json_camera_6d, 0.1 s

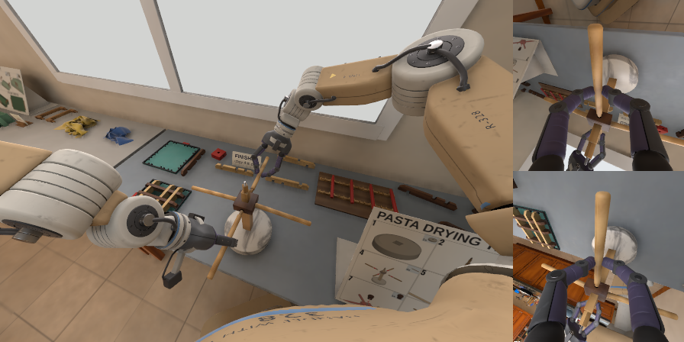R 14 4 578, -43 79 45, 88 47 2, 6, tips 0 -11 145, 0 11 146. L -74 171 418, 42 43 80, -89 1 46, 6, tips 0 11 146, 0 -12 146. Base. Camera 614, 0 -70 -72
{"right": {"position": [0.014, 0.004, 0.578], "rotation": [0.190, -0.407, 0.894, 0.884, 0.467, 0.025], "gripper": 0.006, "thumb": [0.000, -0.011, 0.145], "index": [0.000, 0.011, 0.146]}, "left": {"position": [-0.074, 0.171, 0.418], "rotation": [-0.193, 0.901, -0.389, -0.885, 0.011, 0.465], "gripper": 0.006, "thumb": [0.000, 0.011, 0.146], "index": [0.000, -0.012, 0.146]}, "base": [0.000, 0.000, 0.000]}

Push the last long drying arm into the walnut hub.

{"right": {"position": [0.012, 0.008, 0.574], "rotation": [0.189, -0.407, 0.894, 0.884, 0.467, 0.026], "gripper": 0.000, "thumb": [0.000, 0.007, 0.137], "index": [0.000, -0.017, 0.131]}, "left": {"position": [-0.073, 0.167, 0.422], "rotation": [-0.189, 0.901, -0.390, -0.887, 0.014, 0.461], "gripper": 0.000, "thumb": [0.000, -0.007, 0.138], "index": [0.000, 0.016, 0.130]}, "base": [0.000, 0.000, 0.001]}
